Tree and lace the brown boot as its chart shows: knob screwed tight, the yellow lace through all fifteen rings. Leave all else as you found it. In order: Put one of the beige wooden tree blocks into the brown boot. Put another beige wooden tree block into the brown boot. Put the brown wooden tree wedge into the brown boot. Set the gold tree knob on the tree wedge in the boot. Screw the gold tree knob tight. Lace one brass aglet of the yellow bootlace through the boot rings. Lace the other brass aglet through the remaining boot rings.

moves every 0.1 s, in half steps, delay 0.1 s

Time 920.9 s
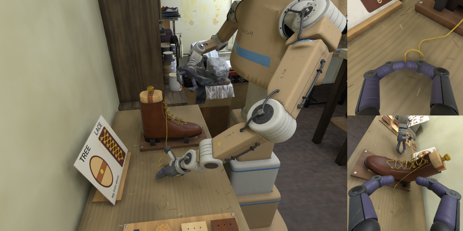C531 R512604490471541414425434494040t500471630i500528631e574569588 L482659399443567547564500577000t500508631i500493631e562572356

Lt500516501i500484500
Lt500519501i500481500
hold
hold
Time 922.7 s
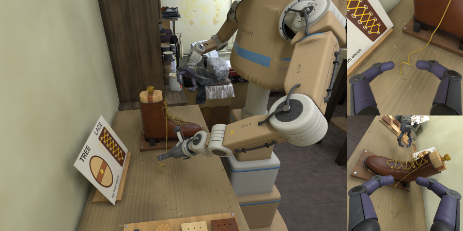C531 R512605490471541414425434494040t500471630i500528631e574569588 L490637405442560554576516564040t500528630i500472631e569563341

L567422548489544539500
L565422547491546540500
L565422547492546539500
L563424546490544537500
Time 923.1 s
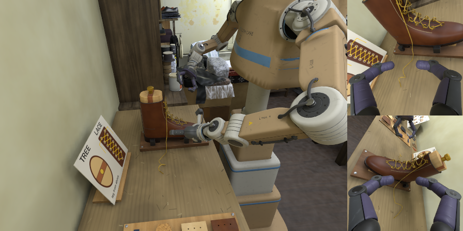C531 R512605490471541414425434494040t500471630i500528631e574569588 L505620415446549568583543535040t500528630i500472631e575556334

L558432539491538533500
L549442535493532530500
L532460523496522519500
L519474514497514510500
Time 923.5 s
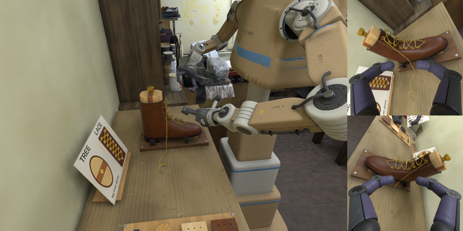C531 R512604490471541414425434494040t500471630i500528631e574569588 L516607423454542578576564510040t500528630i500472631e579550330

L510486507501508506500
hold
L503498500500500500500
hold
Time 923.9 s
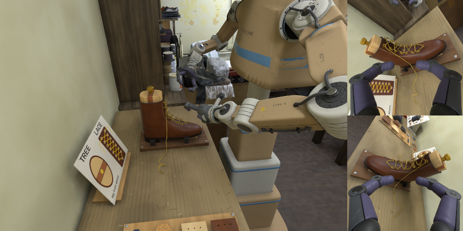C531 R512604490471541414425434494040t500471630i500528631e574569588 L518604425457541580574567506040t500528630i500472631e579549329

hold
hold
hold
hold
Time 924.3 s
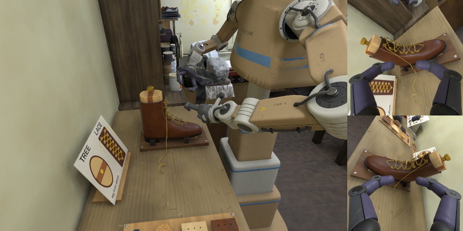C531 R512604490471541414425434494040t500471630i500528631e574569588 L518604425457541580574567506040t500528630i500472631e579549329

hold
hold
hold
hold
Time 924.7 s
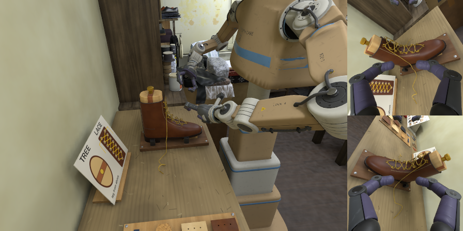C531 R512605490471541414425434494040t500471630i500528631e574569588 L518604425457541580574567506040t500528630i500472631e579549329

done
